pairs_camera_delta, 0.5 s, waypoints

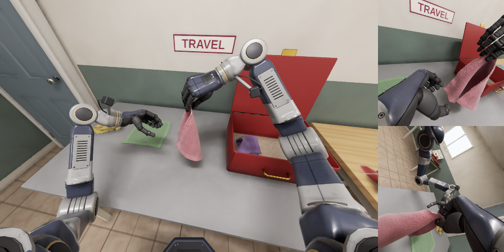R 2 -68 449, -41 50 77, -84 13 -53, 0, tips 19 44 124, 22 56 127, 3 46 125, -13 47 122, -28 49 109. L -138 12 526, 73 62 29, -29 66 -69, 46, tips 15 -16 124, 21 -77 125, 4 -77 125, -13 -78 121, -27 -79 110. Base. Head 0 42. Camera 1407, 0 -74 -67

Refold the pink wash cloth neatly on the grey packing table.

R: position x=+2 y=+1 z=-3 rotation rx=-0.1 ry=-10.8 rz=-9.8 thumb thumb_x=+2 thumb_y=+34 thumb_z=-19 index index_x=-3 index_y=-24 index_z=-11 middle middle_x=+2 middle_y=-9 middle_z=-5 ring ring_x=+0 ring_y=+1 ring_z=+0 little little_x=+0 little_y=+1 little_z=+0 | L: position x=+16 y=+4 z=+1 rotation rx=-1.9 ry=+1.0 rz=-0.7 thumb thumb_x=+0 thumb_y=+1 thumb_z=+0 index index_x=+0 index_y=-1 index_z=+1 middle middle_x=+0 middle_y=+1 middle_z=+0 ring ring_x=+0 ring_y=+0 ring_z=+0 little little_x=+0 little_y=+0 little_z=+0 | base forward=+0 left=+0 turn_left=+0.0
